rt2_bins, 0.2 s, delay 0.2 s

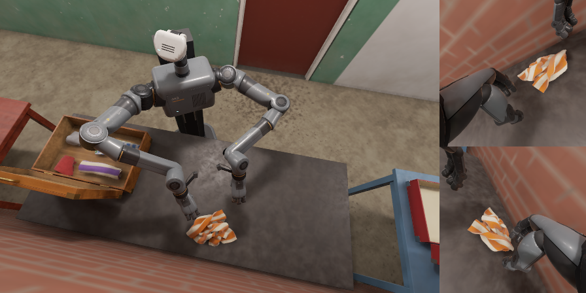R 613 -137 959, -3 0 -100, 99 12 -3, 46, tips 17 16 123, 26 78 124, 6 78 125, -15 78 121. L 615 80 953, -4 1 -100, -98 20 4, 45, tips 17 -16 124, 26 -77 125, 6 -78 125, -15 -78 121. Base. Camera 765 -77 1999, -36 15 -92, 32 95 3

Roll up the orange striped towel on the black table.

0 134 113 117 129 126 118 134 128 128 128 128 128 128 128 128 128 128 128 128 134 121 115 128 126 126 134 128 128 128 128 128 128 128 128 128 128 128 128 128 128 128
